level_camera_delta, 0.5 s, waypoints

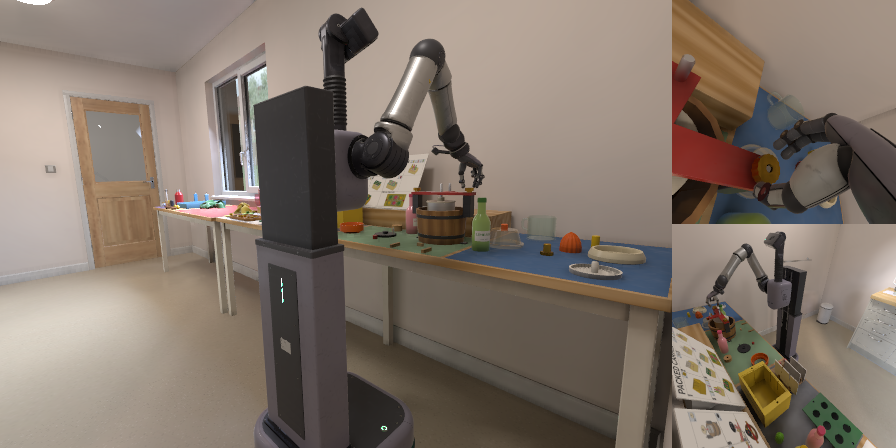R 471 43 1134, -1 100 -1, 96 1 26, 37, tips 13 14 104, 20 64 105, 5 64 105, -9 34 55. Base. Camera 998, -1 15 99, 100 3 0

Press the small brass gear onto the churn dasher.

R500481499501383499501t499500500i500499500m500500500r500500500 B500500500
